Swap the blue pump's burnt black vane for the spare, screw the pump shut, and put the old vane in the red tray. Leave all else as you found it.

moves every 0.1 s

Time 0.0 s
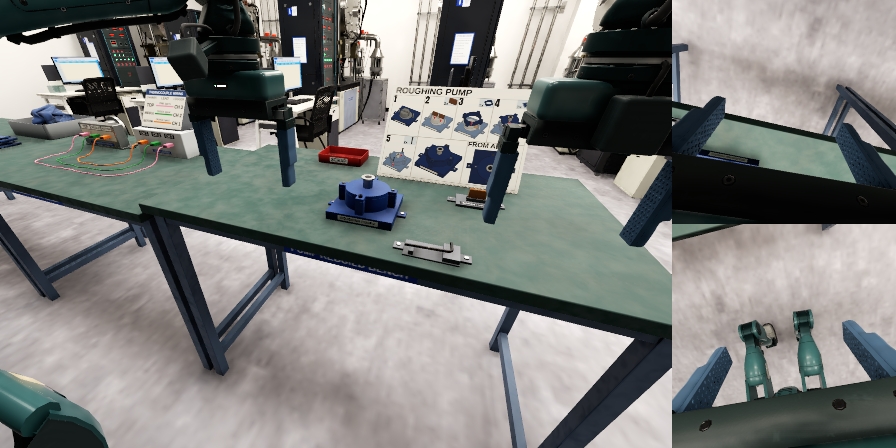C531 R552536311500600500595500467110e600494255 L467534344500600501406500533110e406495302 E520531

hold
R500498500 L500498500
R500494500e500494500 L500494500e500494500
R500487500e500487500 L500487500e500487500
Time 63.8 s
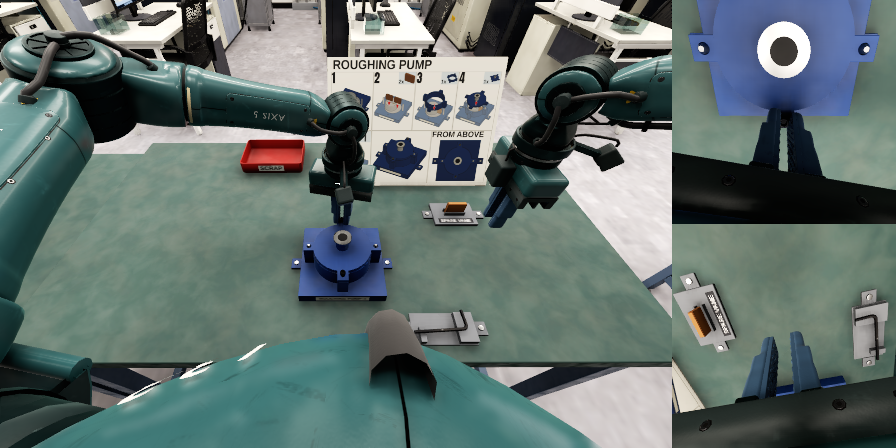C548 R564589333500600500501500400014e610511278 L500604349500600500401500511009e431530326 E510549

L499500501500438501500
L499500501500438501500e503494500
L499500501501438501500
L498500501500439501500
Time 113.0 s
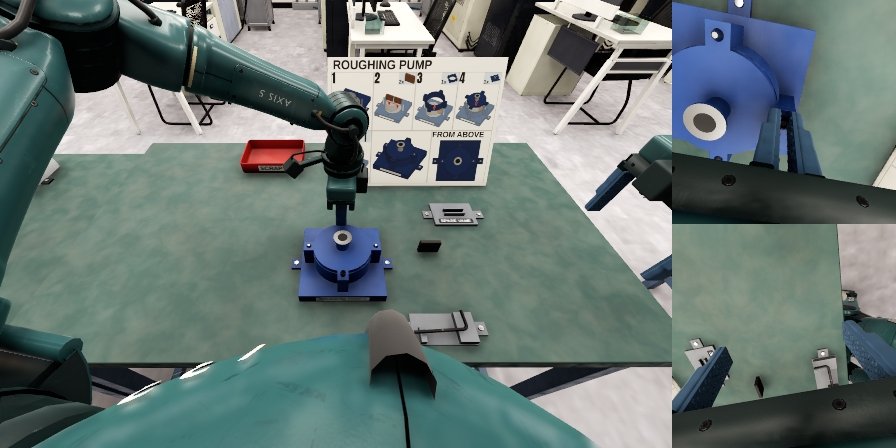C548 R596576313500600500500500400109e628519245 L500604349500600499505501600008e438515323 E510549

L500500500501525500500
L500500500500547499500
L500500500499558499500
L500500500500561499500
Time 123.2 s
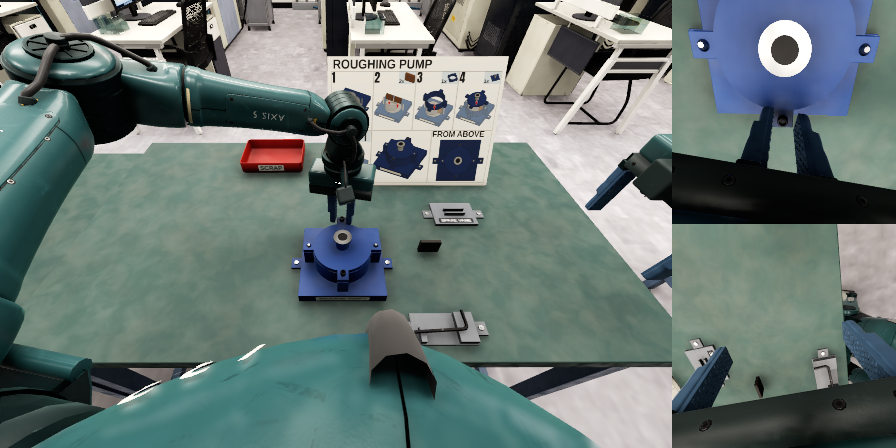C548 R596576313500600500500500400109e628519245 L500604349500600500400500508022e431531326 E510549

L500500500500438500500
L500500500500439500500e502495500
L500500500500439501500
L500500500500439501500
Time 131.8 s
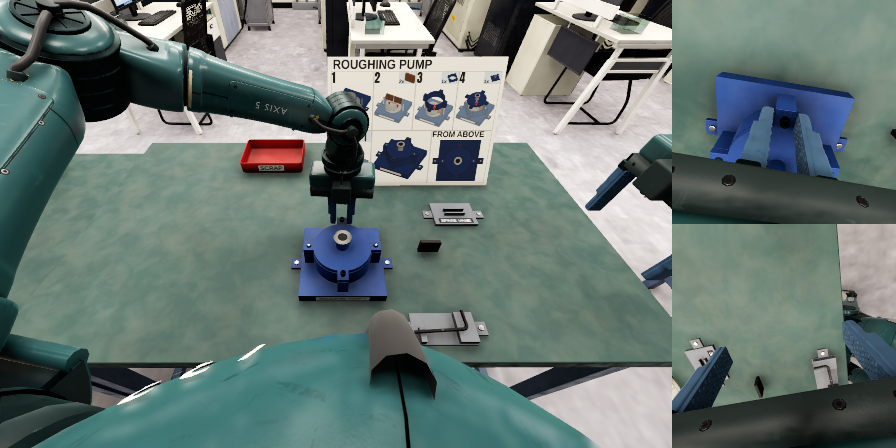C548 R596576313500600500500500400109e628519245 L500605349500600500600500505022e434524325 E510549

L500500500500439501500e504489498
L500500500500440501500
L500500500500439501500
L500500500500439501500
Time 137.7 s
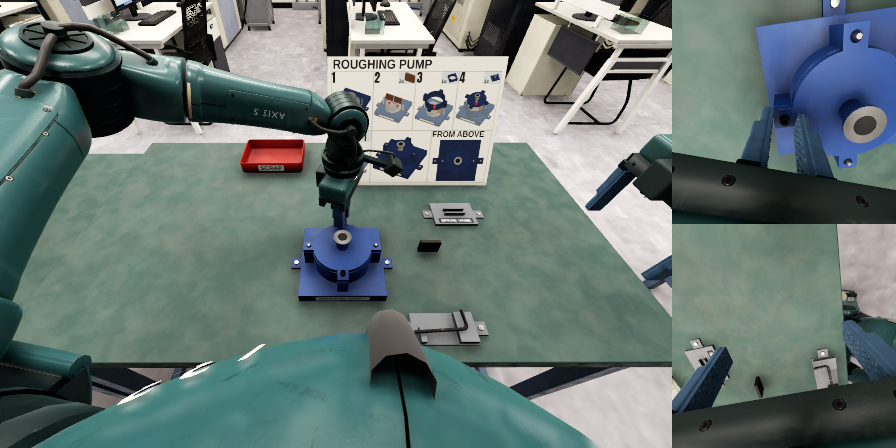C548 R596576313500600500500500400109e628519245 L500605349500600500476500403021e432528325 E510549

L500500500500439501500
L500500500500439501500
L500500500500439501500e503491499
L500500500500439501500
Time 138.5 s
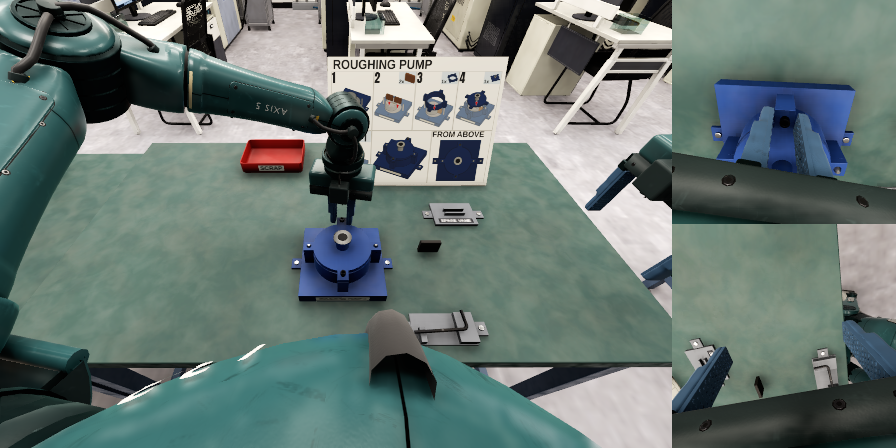C548 R596576313500600500500500400109e628519245 L500605349500600500598500482021e434524325 E510549

L500500500500439501500
L499500500500439501500e504489498
L500500500501439501500
L500500500500439501500
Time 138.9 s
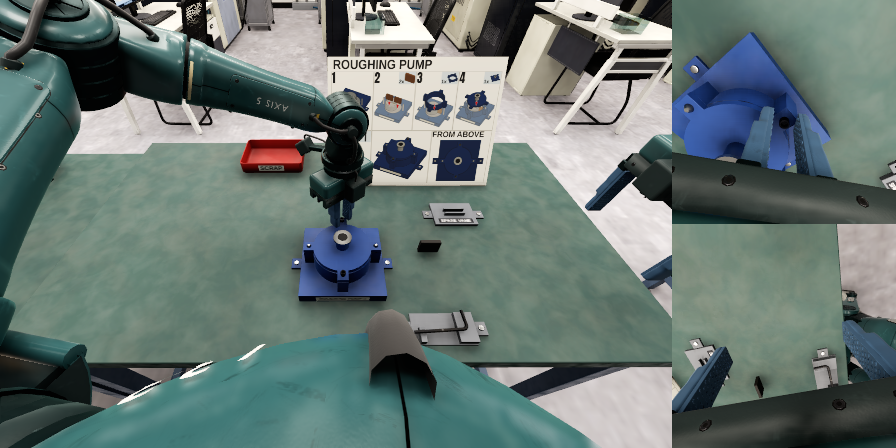C548 R596576313500600500500500400109e628519245 L500605349500600500577500564021e436520324 E510549

L500500500500439501500
L500500500500443501478
L500500500500462500500
L500500500500483500500
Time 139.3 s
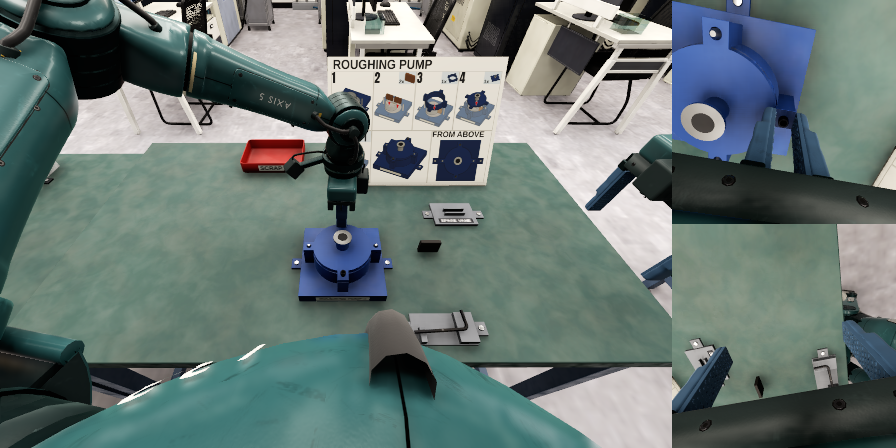C548 R596576313500600500500500400109e628519245 L500605349500600500502500600013e437517324 E510549

hold
hold
hold
hold
L499500501500525500500
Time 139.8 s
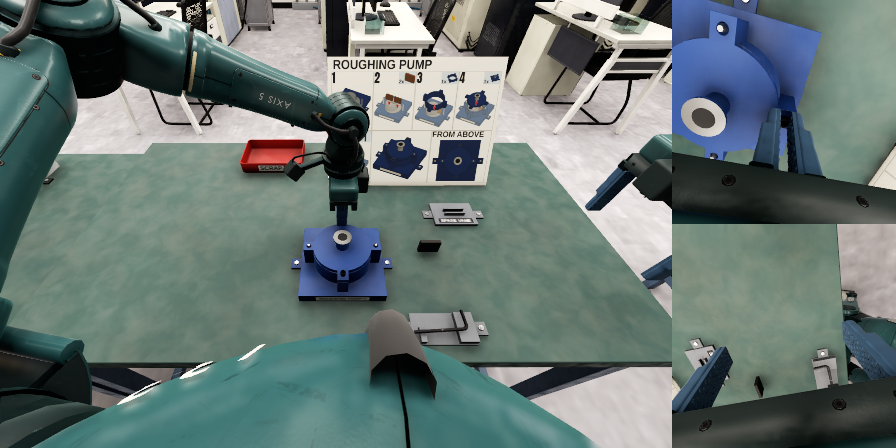C548 R596576313500600500500500400109e628519245 L500605349500600500501500600009e438517324 E510549

L500500501500549499500
L500500501500560499500
L500500501500561499500
L499500500500561499500
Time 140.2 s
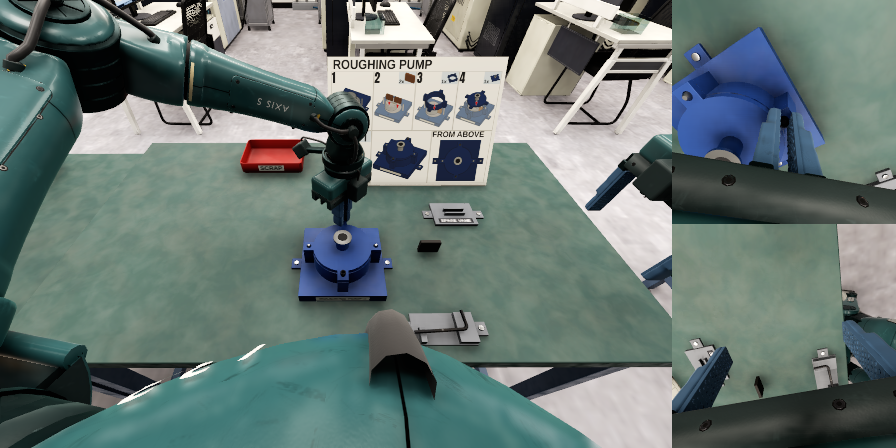C548 R596576313500600500500500400109e628519245 L500605349500600499576500565009e435521325 E510549

L499500500500562499500e497505501
L499500500500562499500
L499500500501563499500
L499500500500562499500
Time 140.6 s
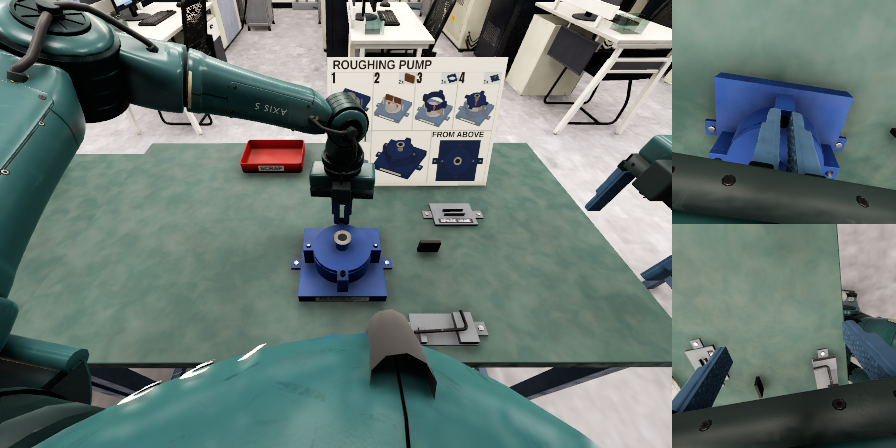C548 R596576313500600500500500400109e628519245 L500605349500600500598500482009e434524325 E510549

L499500500500561500500
L499500500500562500500
L499500500500562499500e498503500
L499500500500562499500
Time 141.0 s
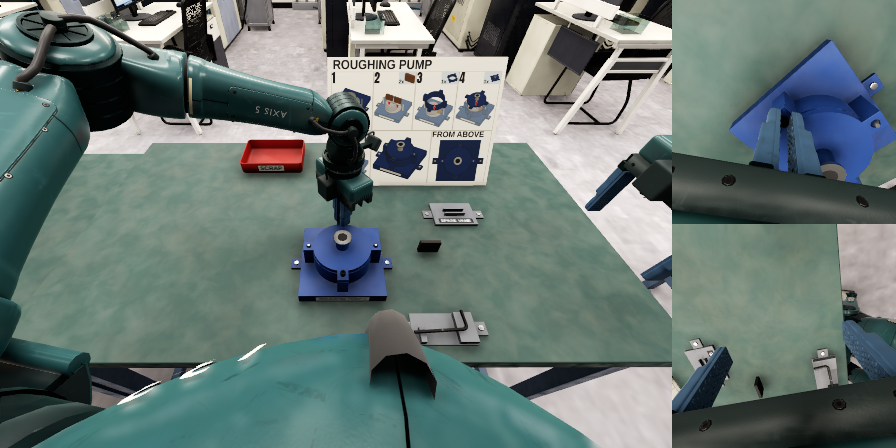C548 R596576313500600500500500400109e628519245 L500605349500600500549500413009e433526325 E510549

L499501500500561499500
L498501500500562499500
L498501501500562500500
L498501501500562500500
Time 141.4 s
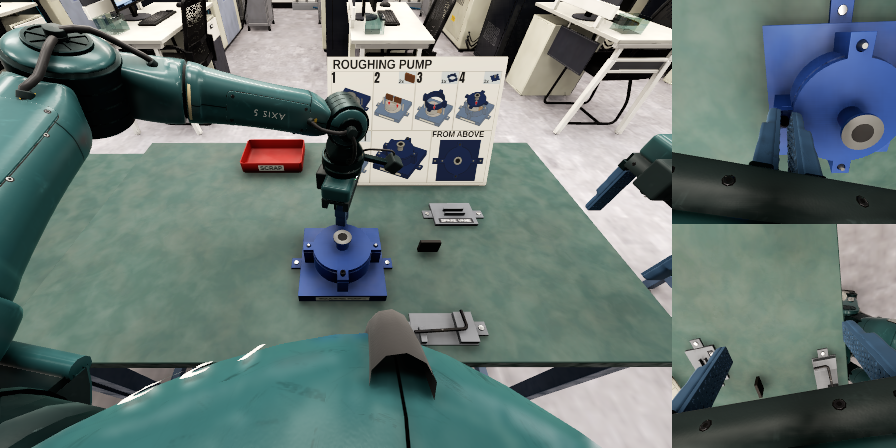C548 R596576313500600500500500400109e628519245 L500605349500600500464500407009e432529326 E510549

L499501501500562500500e499502500
L499501501500562499500
L499501501500562499500
L499501501500561499500
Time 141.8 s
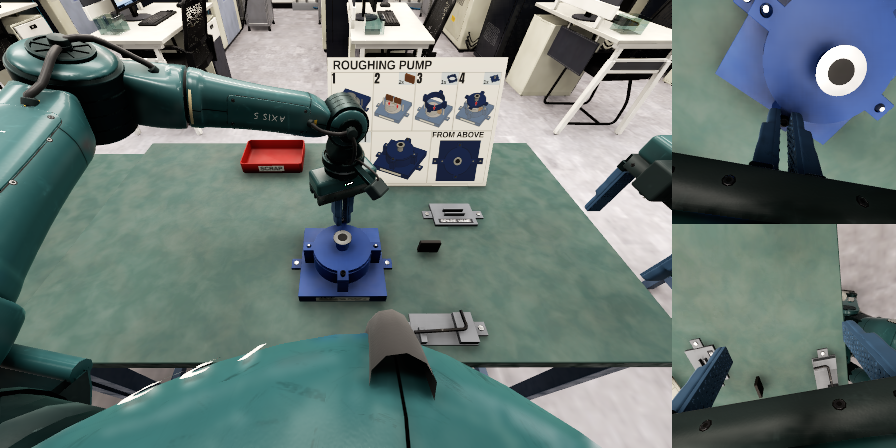C548 R596576313500600500500500400109e628519245 L500605349500600499409500459009e431531326 E510549

L499501501501561500500
L499501501501562499500e499502500
L499501501500562499500
L499501501500562500500
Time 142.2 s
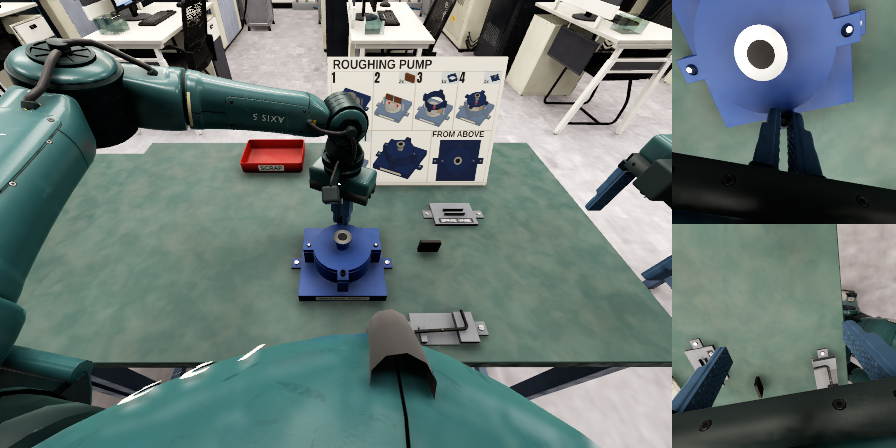C548 R596576313500600500500500400109e628519245 L500605349500600500416500554009e431532326 E510549

L499501501500558500500
L499501501500537500500
L500501501500515500500
hold
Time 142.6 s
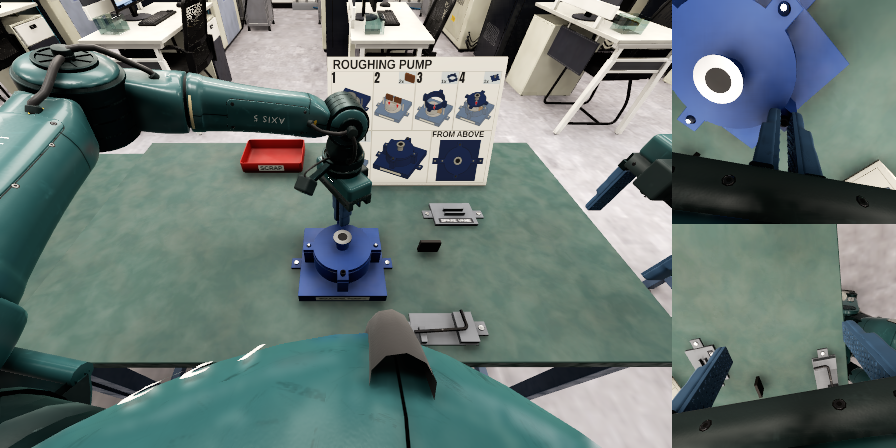C548 R596576313500600500500500400109e628519245 L500605349500600500447500585009e431533326 E510549

hold
L500501501500497500513
L500501501500490500500
L500501501500471500500e502494500
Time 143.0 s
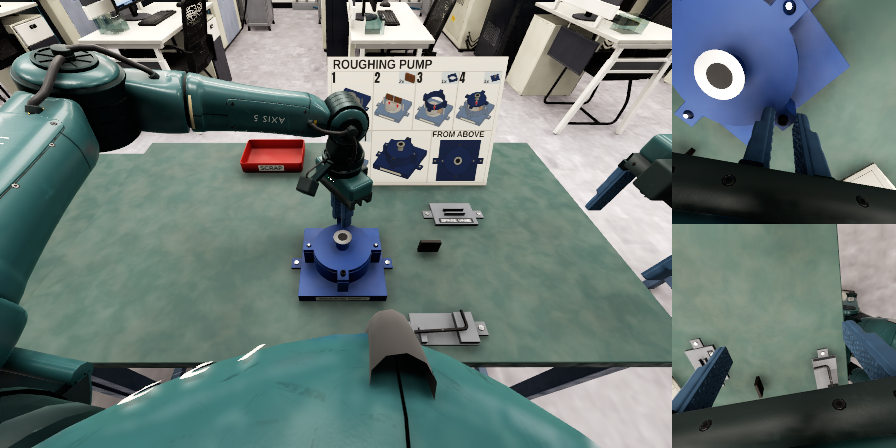C548 R596576313500600500500500400109e628519245 L500605349500600500439500579022e431533326 E510549

L500501500500452501500
L500501499500442501500
L499501499500440501500
L499501499500440500500
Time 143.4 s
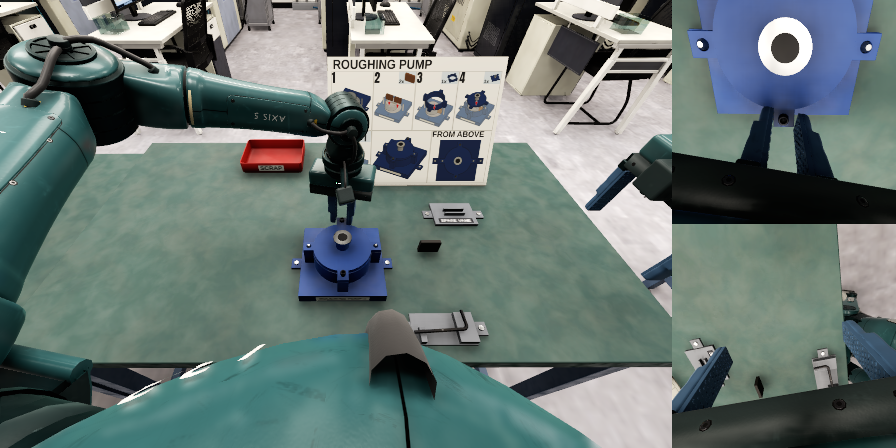C548 R596576313500600500500500400109e628519245 L500605349500600500400500510022e431531326 E510549

L500501499500440501500
L500501500500440501500
L500500498499440501500e502496500
L502499496499439500500
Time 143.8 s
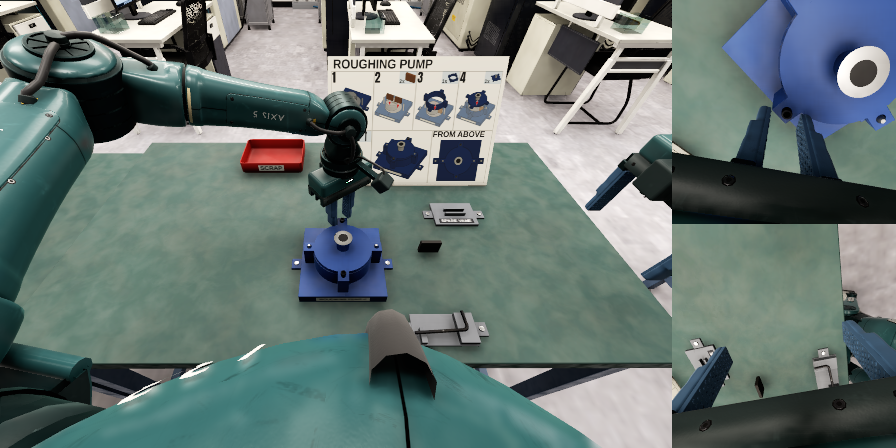C549 R596576313500600500500500400109e629519245 L499605351499600501428500431025e432530325 E510549

L504499493499440499500
L503501496500440500500e503495500
L500501500500440501500e501493499
L499501501500440501500
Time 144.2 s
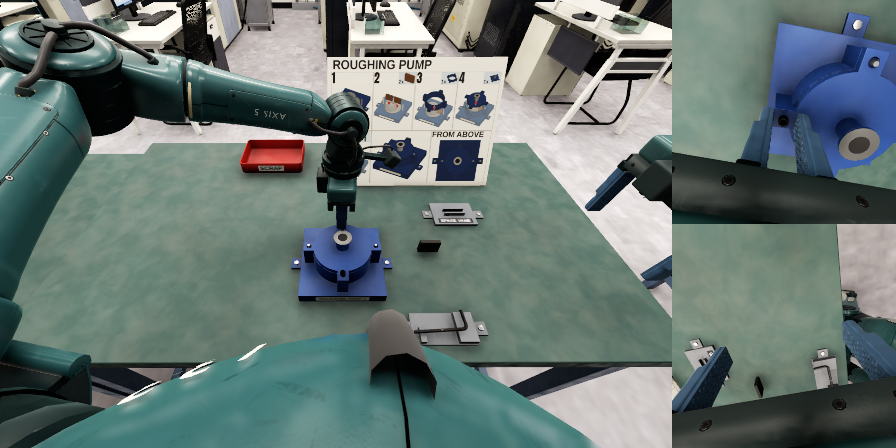C548 R596576313500600500500500400109e628519245 L500605349500600500505500400022e432528326 E510549

L499501501500439501500
L500501501500439501500
L501501500500439501500e503492499
L501501500500440500500
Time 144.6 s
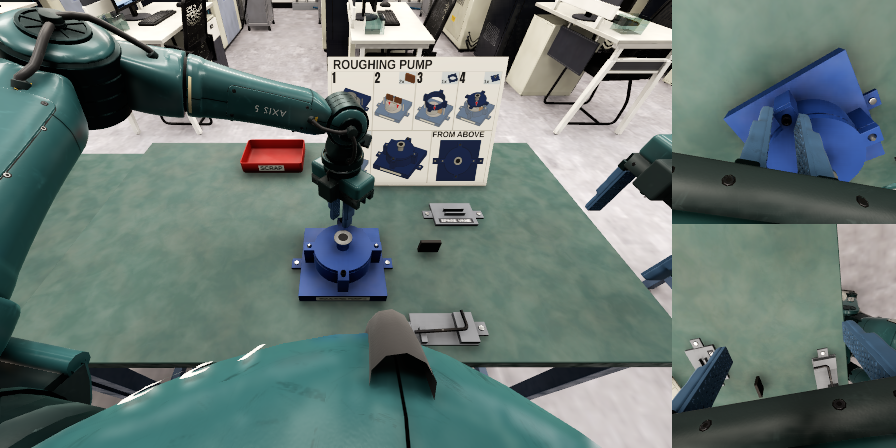C548 R596576313500600500500500400109e629519245 L500605349500600500579500439022e433526325 E510549

L501501500501440500500
L501501500500439501500
L500501501500440501500
L500501501500439501500
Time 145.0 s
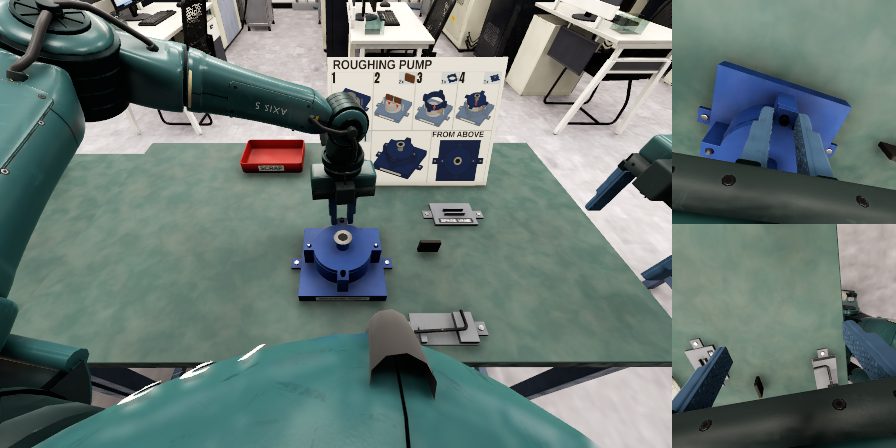C548 R596576313500600500500500400109e628519245 L500605349500600500598500521022e434524325 E510549

L499501501500439501500
L500501501500440501500e506489498
L499501501500440501500
L499501500500440501500
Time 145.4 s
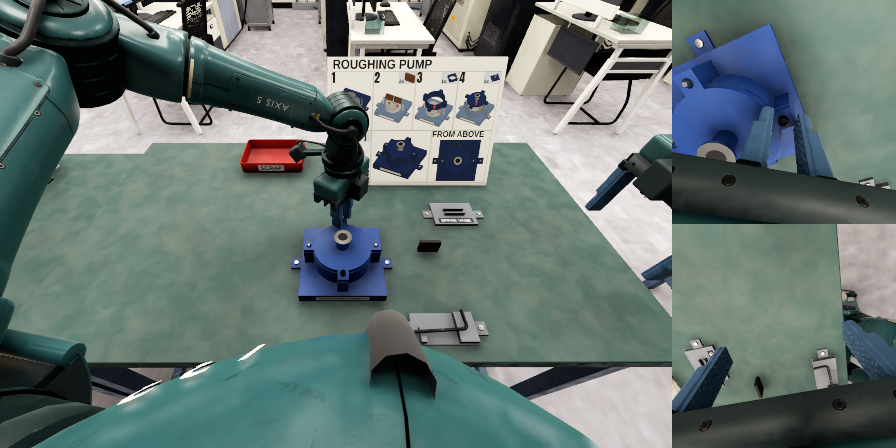C548 R596576313500600500500500400109e628519245 L500605349500600500548500588022e436520324 E510549

L499501500500444501478
L500501500500463501500
L500501500499483501500
hold
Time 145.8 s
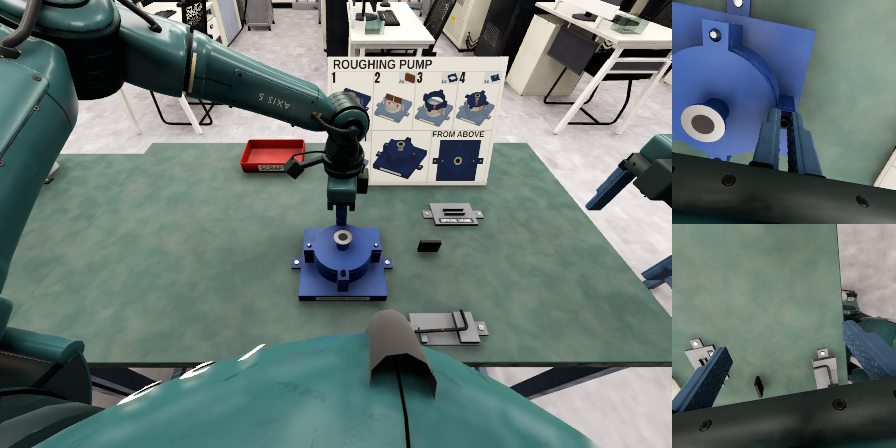C548 R596576313500600500500500400109e628519245 L500605349500600500504500600009e437517324 E510549

hold
hold
hold
L500501501500525499500
L500501501500549499500
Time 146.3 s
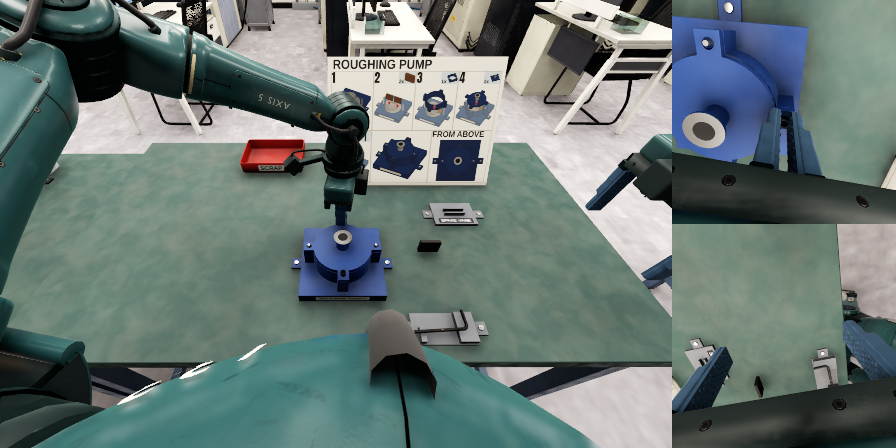C548 R596576313500600500500500400109e628519245 L500605349500600500515500599008e437518324 E510549

L500501501500561499500
L500501500500561499500
L500501500500562499500
L500501500500562499500
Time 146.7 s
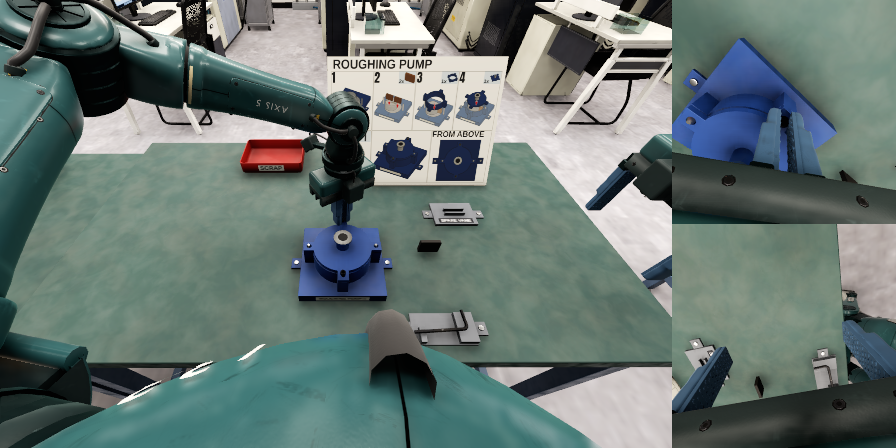C548 R596576313500600500500500400109e628519245 L500605349500600500585500552008e435522325 E510549

L500501500500562499500e497506501
L499501499500563499500
L499501499500562499500
L499501499500562500500
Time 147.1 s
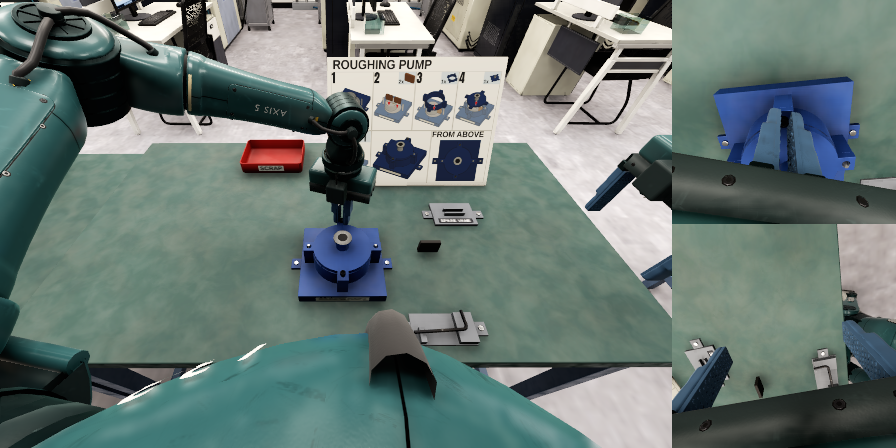C548 R596576313500600500500500400109e628519245 L500605349500600500591500458008e433525325 E510549

L499501499500562500500
L499501500500562500500e498503500
L498501500499562499500
L498501500499561500500
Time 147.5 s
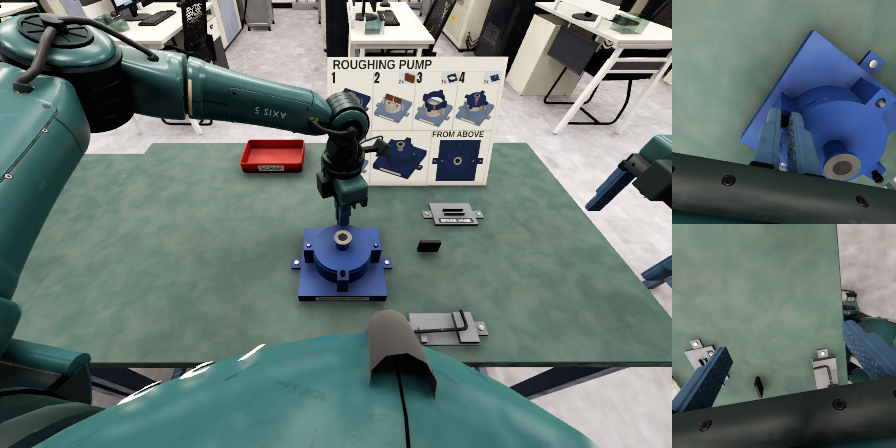C548 R596576313500600500500500400109e628519245 L500605349500600500526500403008e433527325 E510549

L498501500500561500500
L498501500500561500500
L498501501500561499500
L499501501500562499500e498503500
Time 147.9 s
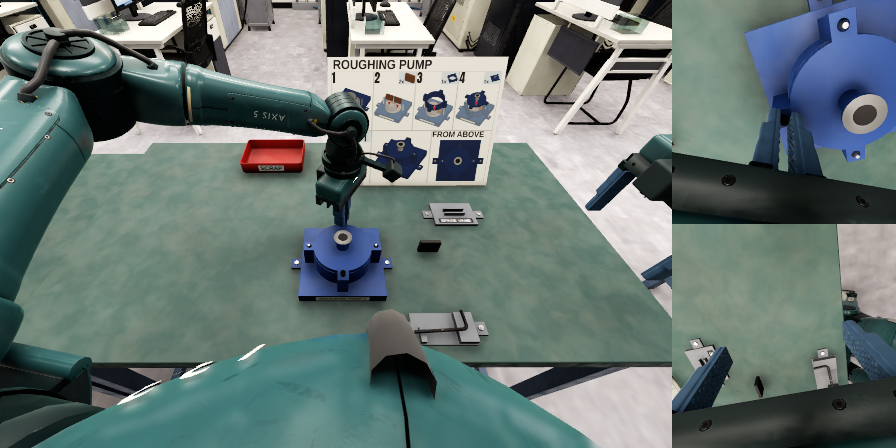C548 R596576313500600500500500400109e628519245 L500605349500600500443500418009e432530326 E510549

L499501501500562500500
L500501500500562500500
L500501499500561500500
L500501499499561499500
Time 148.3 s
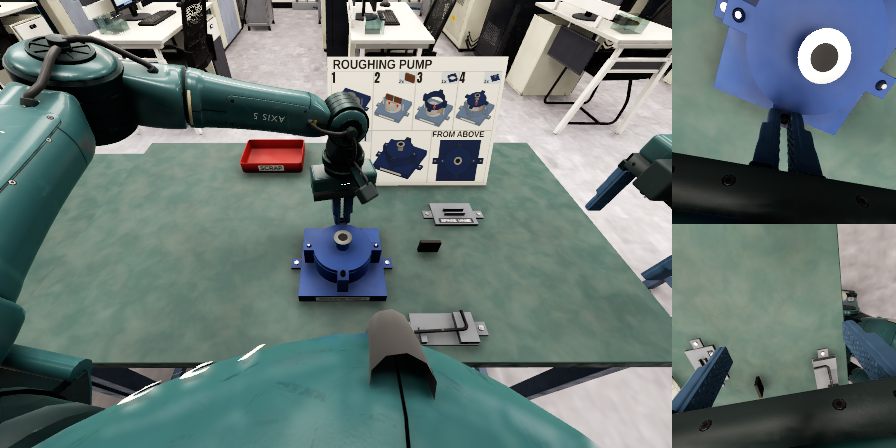C548 R596576313500600500500500400109e628519245 L500605349500600500400500491009e431531326 E510549

L499501500499561499500e499502500
L499501500500561499500
L499501500501561500500
L499501500500558500500
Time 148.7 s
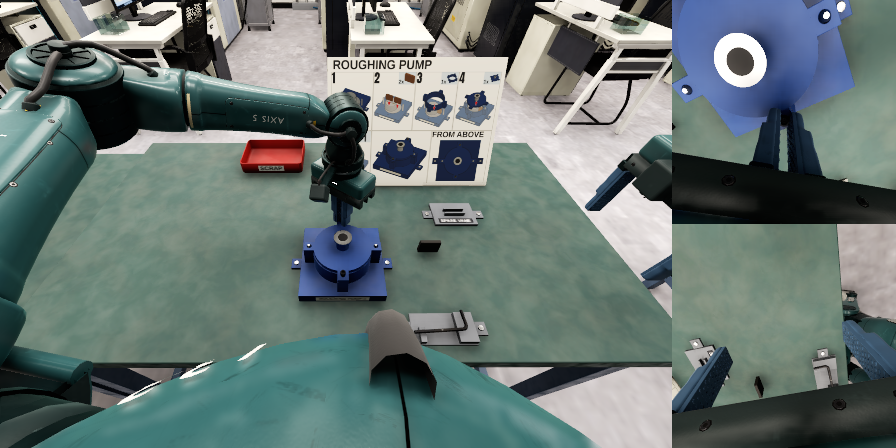C548 R596576313500600500500500400109e628519245 L500605349500600500429500570009e431532326 E510549

L499501501500538500500
L500501501500515500513
hold
L500501501500500500500
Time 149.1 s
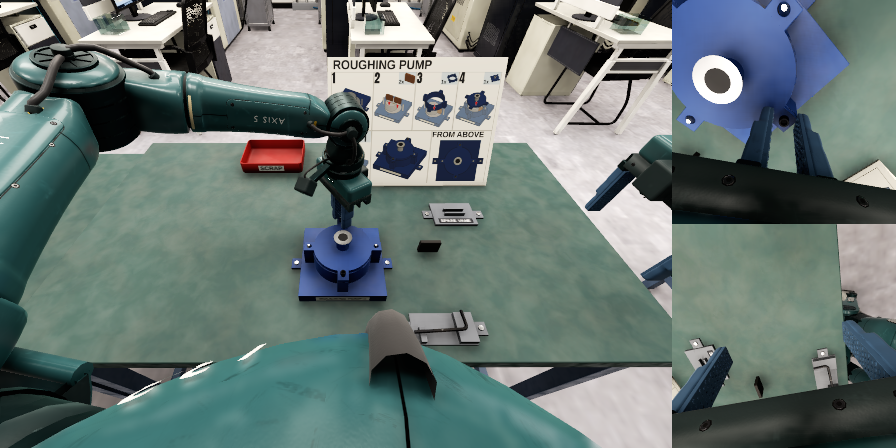C548 R596576313500600500500500400109e628519245 L500605349500600500447500585021e431533326 E510549

hold
hold
hold
L500496501500487500500
L500491501500473500500
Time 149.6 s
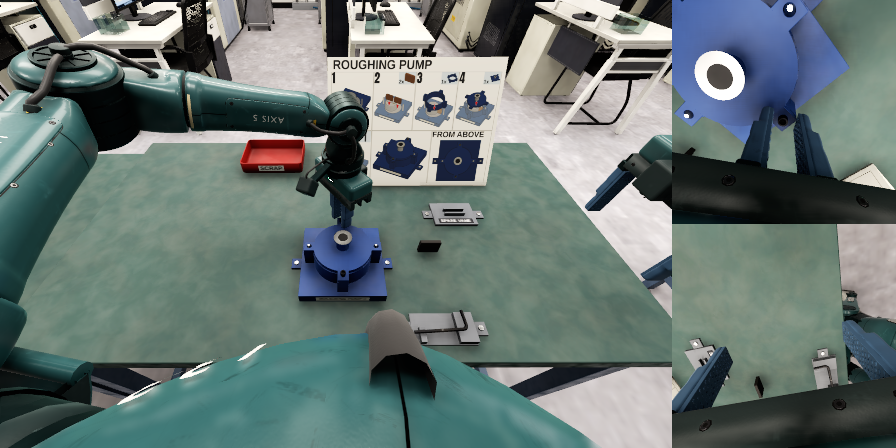C548 R596576313500600500500500400109e628519245 L500605349500600500442500582022e431533326 E510549

L500484501500459500500e500487499
L500481500500451501500
L501481498500445501500
L501485495500444501500
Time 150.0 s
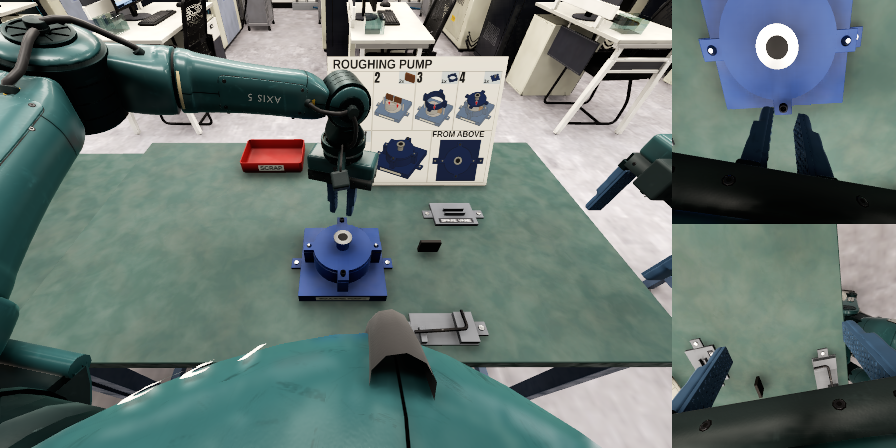C548 R596576313500600500500500400109e628519245 L500597349500600500404500529022e430528325 E510549

L500490490500443501500
L499496485500444501500
L500500482500444500500e497490498
L500500481500443500500
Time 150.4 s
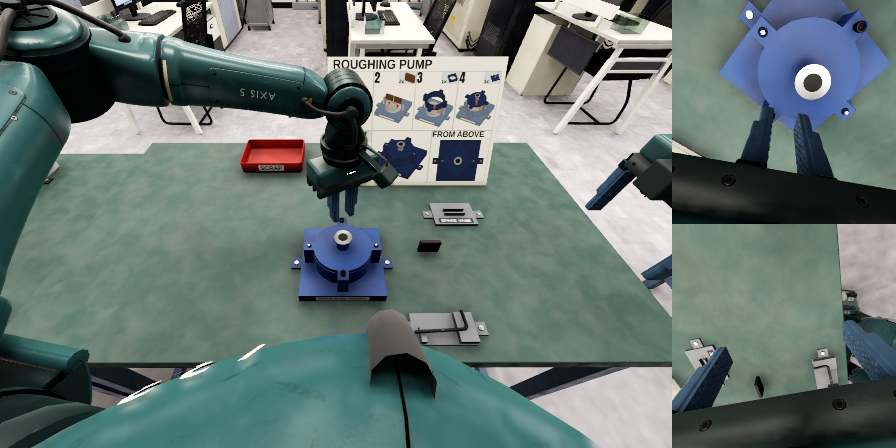C548 R596576313500600500500500400109e628519245 L500595343500600500418500442022e429524324 E510549

L500500481500443501500
L499500482500444501500
L500500482500444501500
L500500482500444500500e500488497
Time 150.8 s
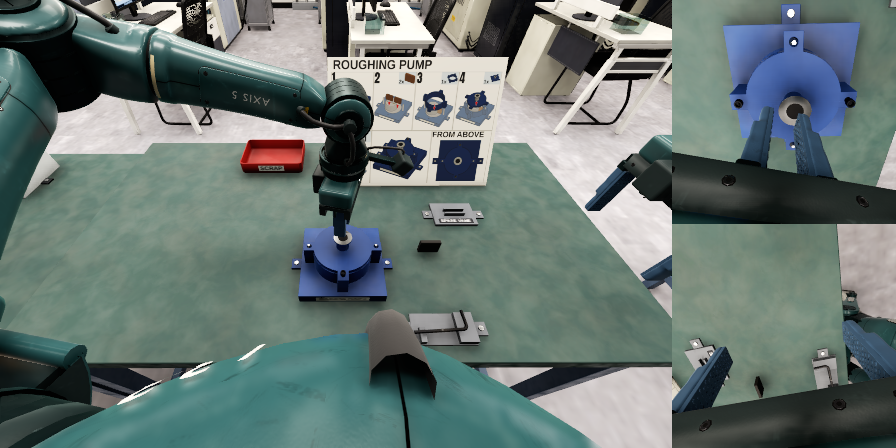C548 R596576313500600500501500400109e628519245 L500595335500600500485500401022e429520324 E510549

L500500481500444500500
L500499481500443501500
L500500481499443501500
L500500482500444501500
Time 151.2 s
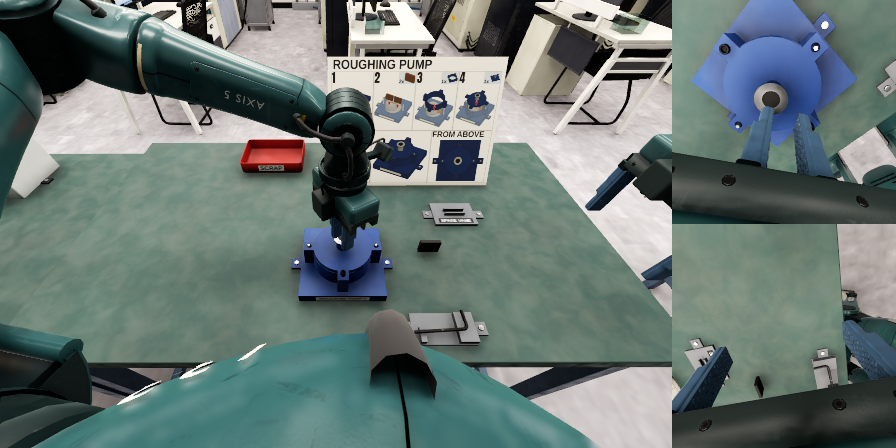C548 R596576313500600500500500400109e628519245 L500595327500600500561500421022e429516322 E510549

L499500481500443501500e504486496
L500500481500444501500
L500500482500444501500
L500502483500444501500
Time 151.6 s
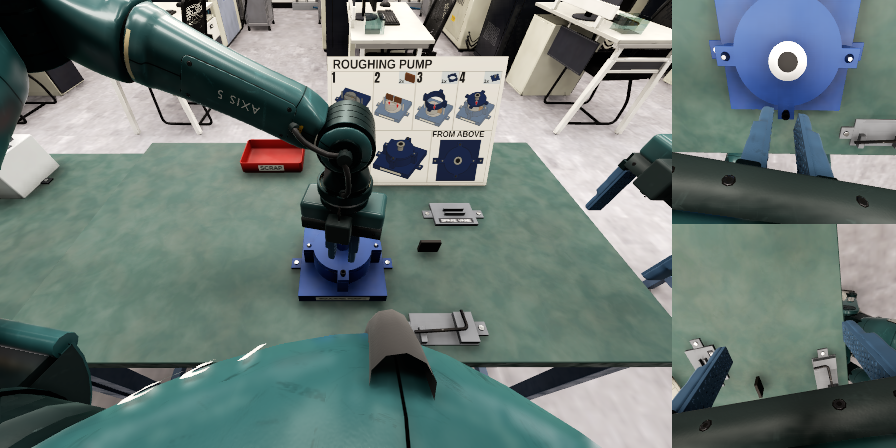C548 R596576313500600500500500400109e628519245 L500595320500600500599500489022e431510321 E510549

L500507489500443500500
L500513494500443501500
L500516498500445501500e511496500
L500517499500448501500
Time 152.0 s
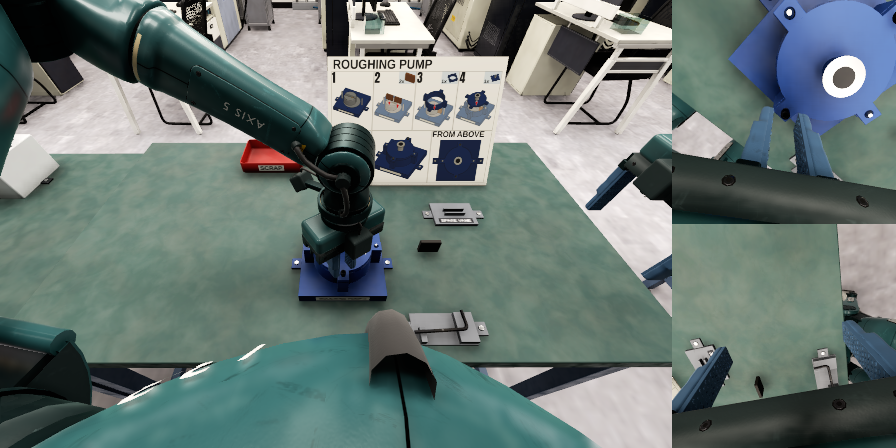C548 R596576313500600500500500400109e628519245 L500600317500600500583500556022e435508320 E510549

L500514500500457500500
L500510500500468500500
L500505501500482500500
hold
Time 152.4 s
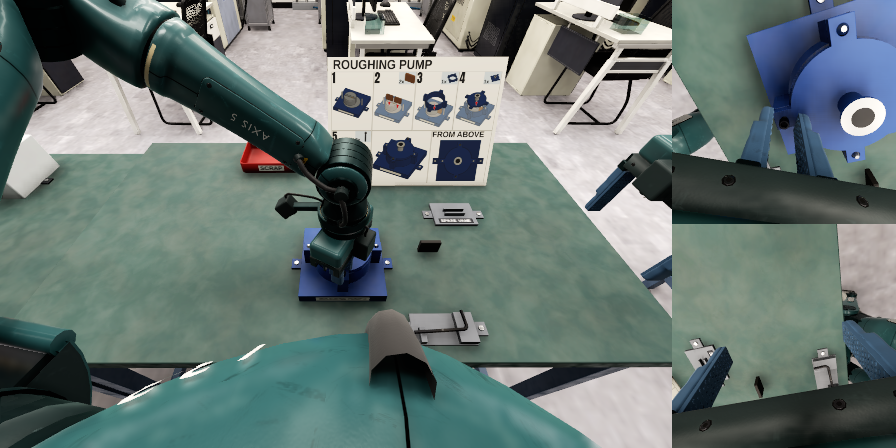C548 R596576313500600500501500400109e628519245 L500604317500600500547500588022e437508321 E510549

L500500500
hold
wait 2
L501499500500500500478
hold
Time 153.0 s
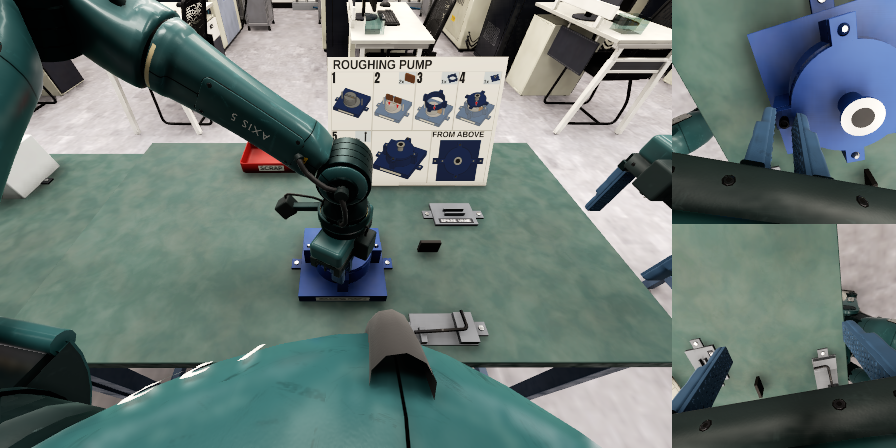C548 R596576313500600500500500400109e628519245 L500604317500600500548500588018e437508321 E510549

hold
hold
L500500499500504500500
L500500499500524500500
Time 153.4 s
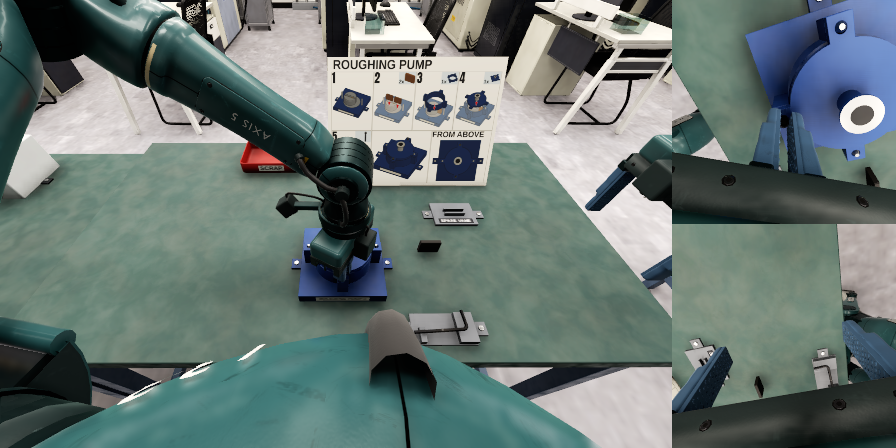C548 R596576313500600500500500400109e628519245 L500604317500600500552500585009e437508321 E510549

L500500499500547500500
L500500499500559499500e495509503
L500500499500561499500
L500500499500561499500
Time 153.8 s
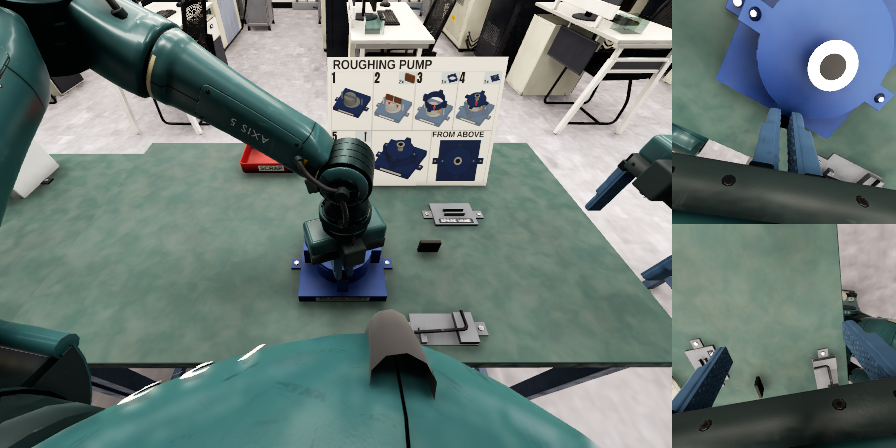C548 R596576313500600500500500400109e628519245 L500604317500600501598500520009e436511322 E510549

L499500499499562499500e496508502
L499500499499561500500
L499500499500561500500
L499500499500562499500
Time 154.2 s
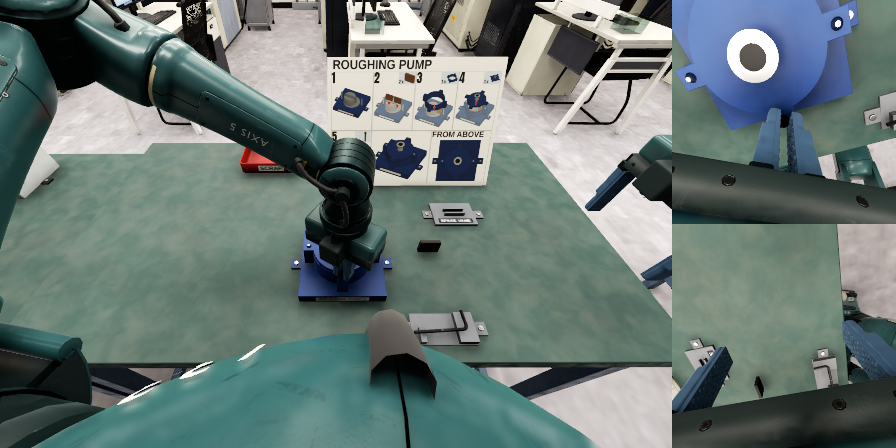C548 R596576313500600500500500400109e628519245 L501604317500600500579500438009e434515323 E510549

L499500499499562499500e496506501
L498500499499562500500
L498500499500561500500
L498500500500562500500
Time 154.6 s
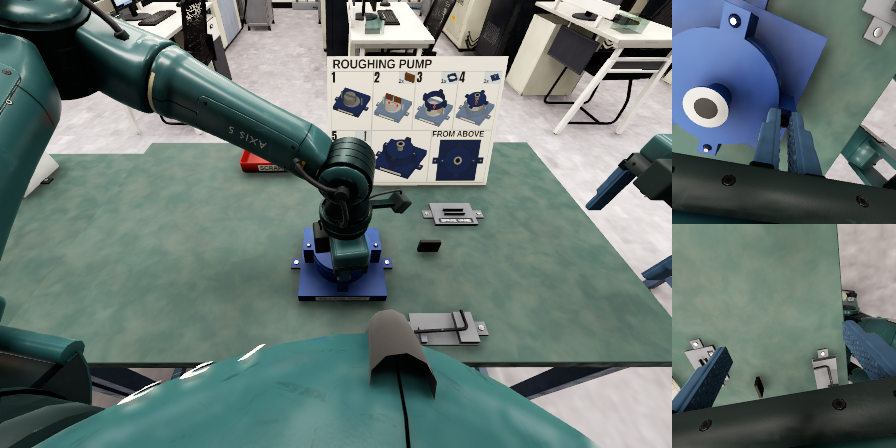C548 R596576313500600500500500400109e628519245 L501604317500600500504500400009e433517323 E510549

L498500500500562500500e498504501
L498500500500562500500
L498500500500561500500
L498500500499562500500e497505501
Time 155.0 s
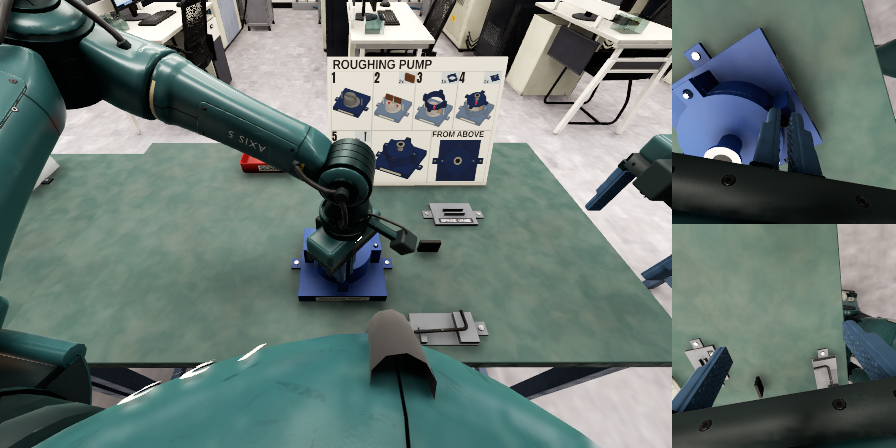C548 R596576313500600500500500400109e628519245 L501604317500600500426500433009e432520324 E510549

L499500500499561500500
L499500501500562499500
L499500501500562499500e499502500
L499500501500561499500
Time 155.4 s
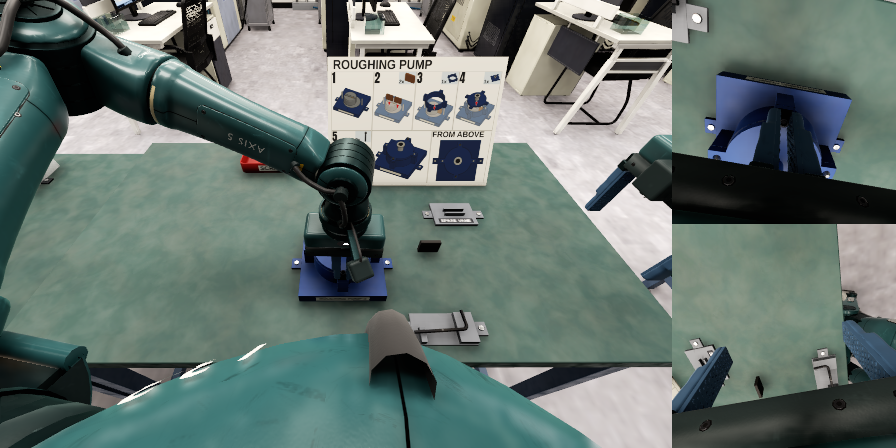C548 R596576313500600500501500400109e628519245 L501604317500600500401500515009e431522324 E510549

L499500501500561500500
L499500501500561500500
L500500501500561499500e500501500
L500500500500561499500
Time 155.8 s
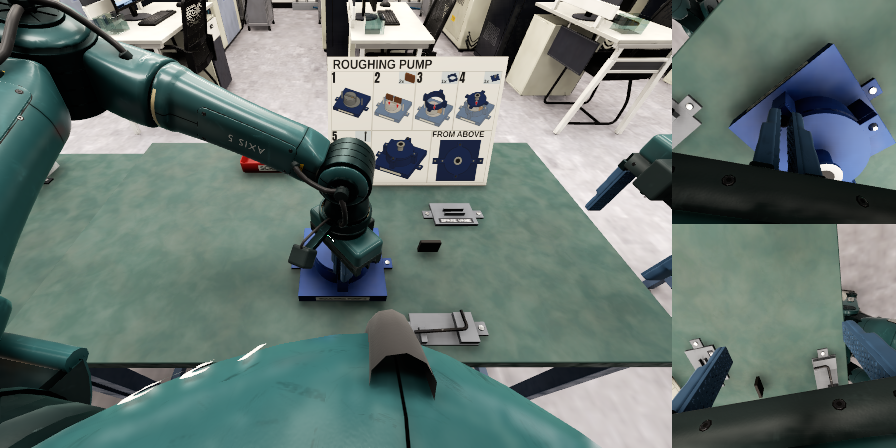C548 R596576313500600500500500400109e628519245 L500604317500600500447500585009e430523324 E510549

L500500500500557499500
L500500500500537499500
L500500500500515500500
L500500500500503500500
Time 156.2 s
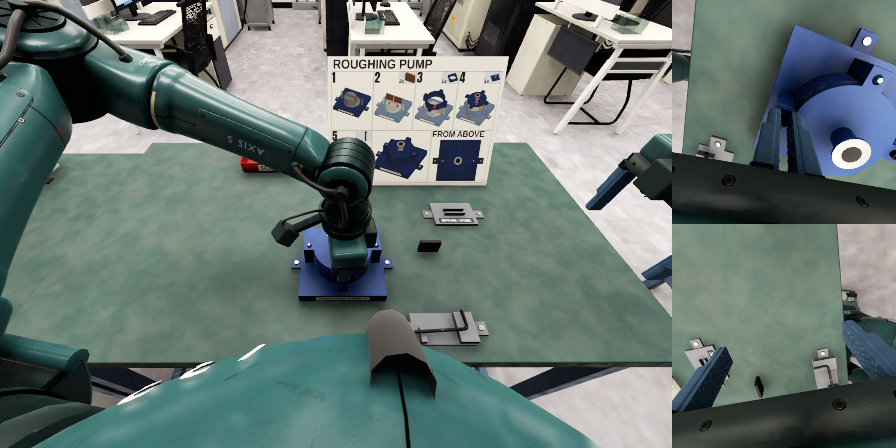C548 R596576313500600500500500400109e628519245 L500604317500600500489500599008e430524325 E510549

hold
hold
L500500500500497500513
L500500500500491500500
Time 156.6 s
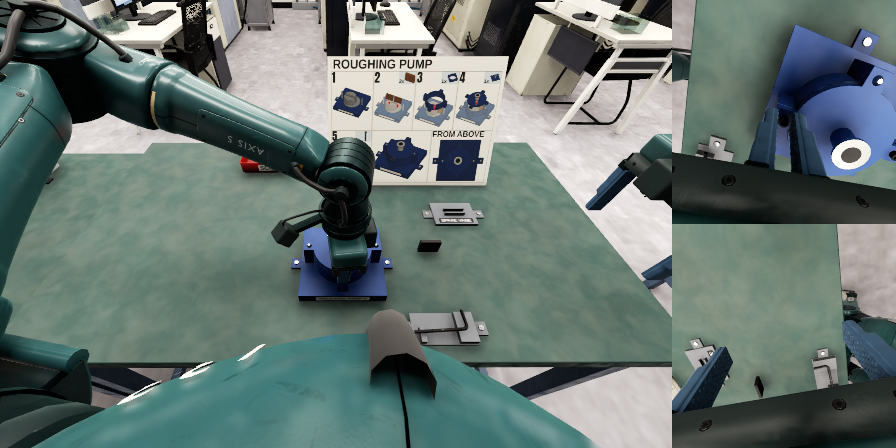C548 R596576313500600500500500400109e628519245 L500604317500600500486500599018e430524324 E510549

L500500500500471500500
L500500500500451501500e501496500
L500500500500441501500
L500500500500440501500
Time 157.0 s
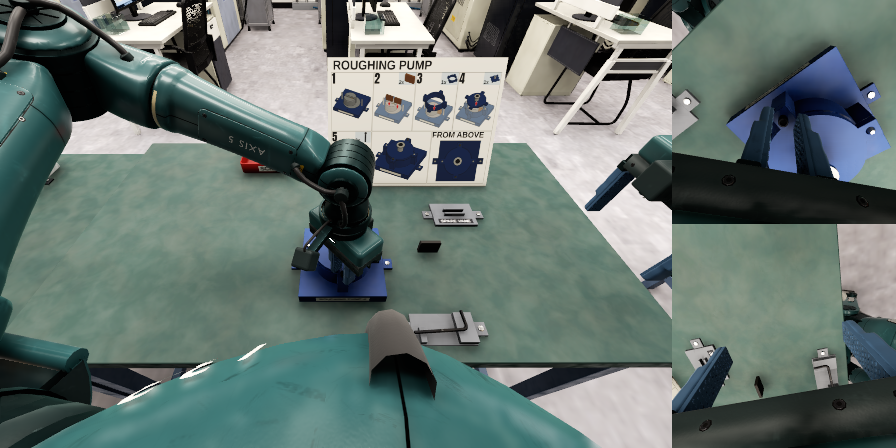C548 R596576313500600500500500400109e628519245 L500604317500600500427500568021e430523324 E510549

L500500500500440501500e502495499
L500500500500439501500
L500500500501438501500
L500500500501438501500
